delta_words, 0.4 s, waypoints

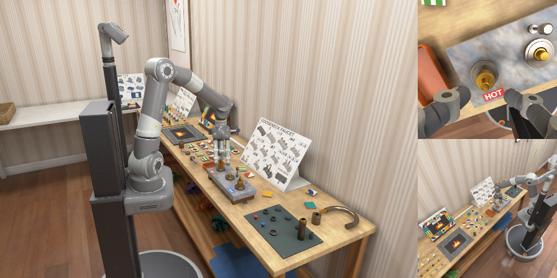R 56 672 1378, 0 100 -5, 2 -5 -100, 40, tips 0 -33 176, 30 116 165, 0 31 178, -30 122 160. Base. Camera 822, -1 39 92, 100 1 0

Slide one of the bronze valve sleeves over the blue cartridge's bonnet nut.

R right 1 down 46 tipaway 0 close 1t500500500i500510492m500500500r500504496 B500500500
